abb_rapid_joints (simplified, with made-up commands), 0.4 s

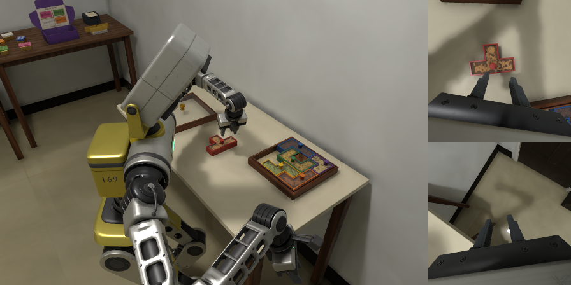R joints 61 75 -53 124 -111 89 56, 430 -330 148, 40 -8 -91, -20 -98 0, 33. L joints 85 71 -88 131 -100 111 162, 309 338 108, -8 38 -92, 97 24 1, 44. Torso joints 340. Base. Camera 208 -778 917, 3 79 -61, 100 -4 -1
T_ROB_R: MoveAbsJ [61.2,74.6,-52.6,124.0,-111.3,88.6,56.3], v10, fine, tool0;
T_ROB_R: g_MoveTo 32.6;
T_ROB_L: MoveAbsJ [85.0,71.4,-87.5,131.1,-100.1,111.1,162.4], v10, fine, tool0;
T_ROB_L: g_MoveTo 43.6;
Set_torso [339.9];
Set_base [0.0,0.0,0.0];

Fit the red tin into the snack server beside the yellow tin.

T_ROB_L: MoveAbsJ [82.5,74.2,-88.4,132.7,-100.3,109.6,167.2], v80, fine, tool0;
Set_base [-0.1,0.0,0.0];
